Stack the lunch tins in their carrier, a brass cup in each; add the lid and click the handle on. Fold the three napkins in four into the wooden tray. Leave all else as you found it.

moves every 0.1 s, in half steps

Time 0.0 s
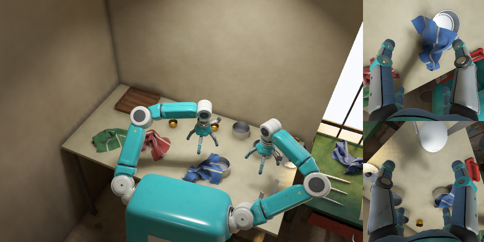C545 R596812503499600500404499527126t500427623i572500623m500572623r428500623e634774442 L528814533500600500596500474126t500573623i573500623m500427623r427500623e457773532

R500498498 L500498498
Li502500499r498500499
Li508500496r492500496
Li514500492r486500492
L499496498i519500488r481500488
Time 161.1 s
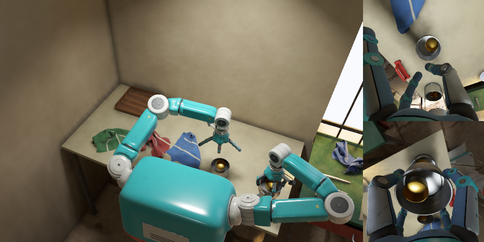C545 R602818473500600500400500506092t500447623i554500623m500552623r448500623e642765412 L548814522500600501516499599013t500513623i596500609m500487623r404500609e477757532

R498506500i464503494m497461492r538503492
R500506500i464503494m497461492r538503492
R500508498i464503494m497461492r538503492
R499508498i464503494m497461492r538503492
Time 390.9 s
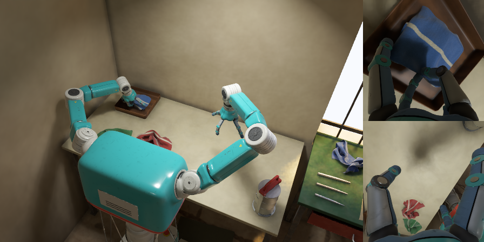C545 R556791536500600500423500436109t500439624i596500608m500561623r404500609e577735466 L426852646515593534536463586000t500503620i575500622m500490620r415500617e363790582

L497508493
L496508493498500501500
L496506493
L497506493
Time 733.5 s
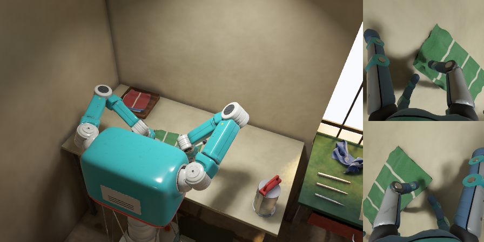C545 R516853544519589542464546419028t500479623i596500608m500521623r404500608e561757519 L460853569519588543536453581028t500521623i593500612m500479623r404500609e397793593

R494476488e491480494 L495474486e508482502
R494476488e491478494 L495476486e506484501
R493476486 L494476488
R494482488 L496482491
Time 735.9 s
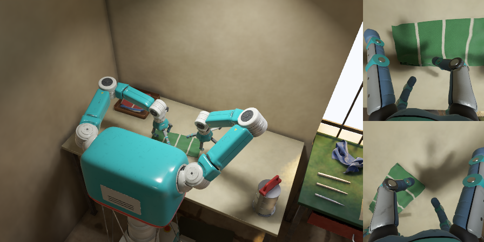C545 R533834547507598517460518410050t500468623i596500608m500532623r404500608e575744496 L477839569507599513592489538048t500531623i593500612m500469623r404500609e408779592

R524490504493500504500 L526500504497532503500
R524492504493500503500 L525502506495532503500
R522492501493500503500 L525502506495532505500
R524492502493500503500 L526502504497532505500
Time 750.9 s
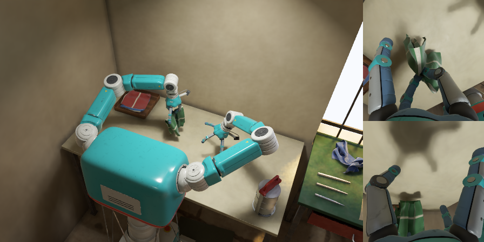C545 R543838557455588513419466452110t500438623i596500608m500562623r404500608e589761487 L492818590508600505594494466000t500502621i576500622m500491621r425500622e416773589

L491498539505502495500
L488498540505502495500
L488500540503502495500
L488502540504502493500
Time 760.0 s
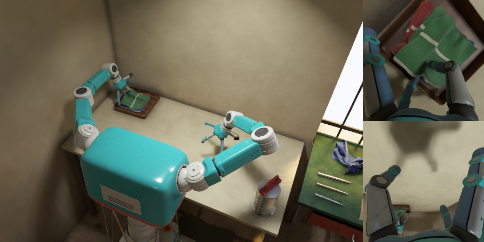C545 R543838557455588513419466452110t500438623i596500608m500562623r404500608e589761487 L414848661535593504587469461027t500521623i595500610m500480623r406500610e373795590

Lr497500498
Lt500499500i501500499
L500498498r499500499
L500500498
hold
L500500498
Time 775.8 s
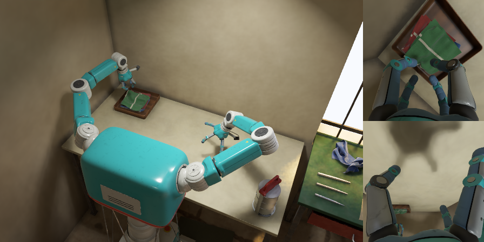C545 R543838557455588513419466452110t500438623i596500608m500562623r404500608e589761487 L421827657513598515592494461044t500529623i528500623m500472623r472500623e372782590

L524490487503500505500t500525500i526500500m500474500r474500500
L529488482504500507500t500526500i528500500m500472500r472500500
L534486479504500509500t500527500i529500500m500472500r471500500
L533486481504498509500t500523499i525500499m500475499r475500499
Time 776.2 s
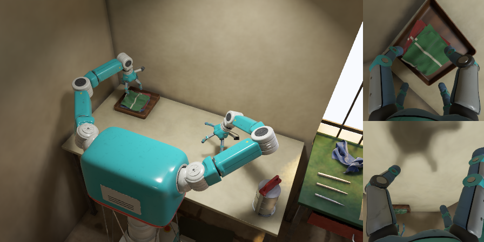C545 R543838557455588513419466452110t500438623i596500608m500562623r404500608e589761487 L427825654507598518592501461110t500562624i561500624m500439624r439500624e374779591

L533486481504498507500t500515499
L533486481504500507500
L534486479504500509500
L536486480504498509500
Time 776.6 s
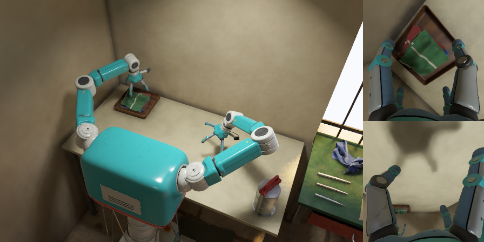C545 R543838557455588513419466452110t500438623i596500608m500562623r404500608e589761487 L434823650501598522592508462126t500573623i573500623m500427623r428500623e379777591

L536486480504498507500
L531488483503500507500
L524490487503500507500
L514492491
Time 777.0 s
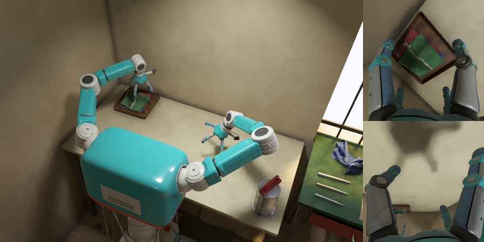C545 R543838557455588513419466452110t500438623i596500608m500562623r404500608e589761487 L441821647496597524592513463126t500573623i573500623m500427623r427500623e384775592

L508494494
hold
hold
hold
R499492496500500498500t500493500m500507500 L503496488
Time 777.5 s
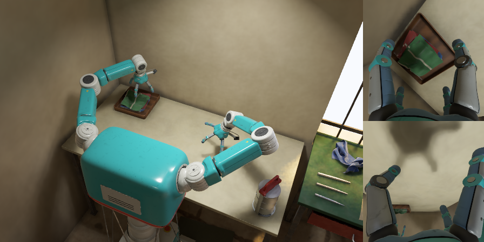C545 R543838557455588513419466452110t500438623i596500608m500562623r404500608e589761487 L441821646496597524592513463126t500573623i573500623m500427623r427500623e385775592

R501488494499500496500t500490500m500511500 L508494475498500500500
R502484492499500494500t500491500 L513490462497500497500
R502482490498500491500 L519490453
R503478488498498489500 L521490447497500497500
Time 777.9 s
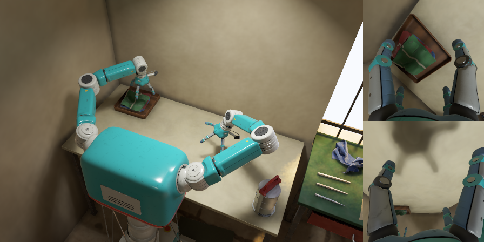C545 R543836556459590512418469452126t500428623i596500608m500573623r404500608e588758486 L444820639497597522592512462126t500573623i573500623m500427623r427500623e383774592

R505478489498498489500 L521490443497500497500
R505478489498498489500 L521488443495500497500
R505476489496498489500 L523488444495502495500
R505476489496498489500 L524490442497502495500
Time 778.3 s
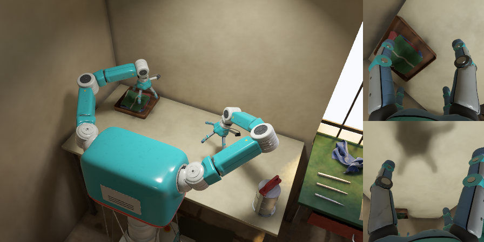C545 R545831554467594510416475451126t500427623i596500608m500573623r404500608e587754485 L449818627500598519592508462126t500573623i573500623m500427623r427500623e382773591

R503476488498498489500e489476495 L522490441497500497500
R503476488498498489500 L524488442495500497500
R503478488498498489500 L523490444495500497500
R505478489498498489500 L521490443495500497500
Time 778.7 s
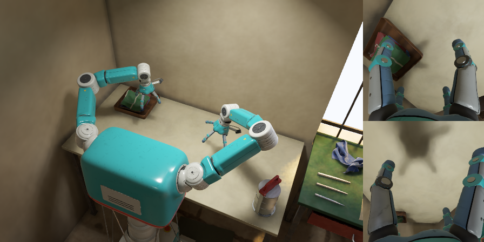C545 R546827552474596508415481450126t500427623i596500608m500573623r404500608e585749484 L454816615502599516592505461126t500573623i573500623m500427623r427500623e383773591

R505478489496500489500 L521490443497500497500
R502478490496500489500 L521488447497500495500
R502482490498498491500 L518490457
R502486492499498494500 L514494466497500497500
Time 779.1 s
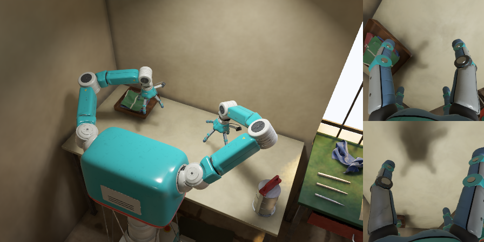C545 R547823550481598506414487450126t500427623i596500608m500573623r404500608e583746483 L458815604505599514592501461126t500573623i573500623m500427623r427500623e385772592

R501490494 L510496476
L503496488
hold
hold
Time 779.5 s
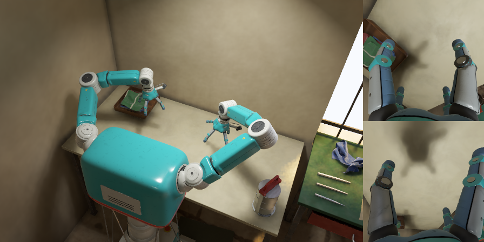C545 R547822549483598506414488450126t500427623i596500608m500573623r404500608e583745482 L460815601505599513592500461126t500573623i573500623m500427623r427500623e386772592

hold
hold
hold
hold
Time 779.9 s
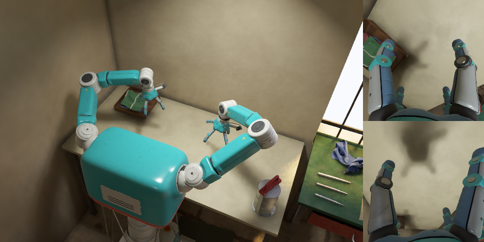C545 R547822549483598506414488450126t500427623i596500608m500573623r404500608e583745482 L460815601505599513592500461126t500573623i573500623m500427623r427500623e386772592

hold
hold
hold
hold
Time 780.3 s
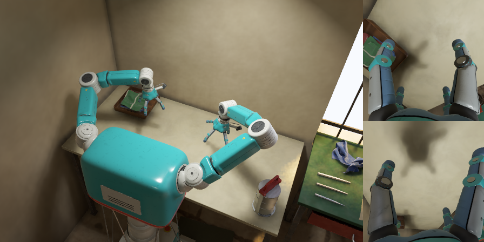C545 R547822549483598506414488450126t500427623i596500608m500573623r404500608e583745482 L460815601505599513592500461126t500573623i573500623m500427623r427500623e386772592

done
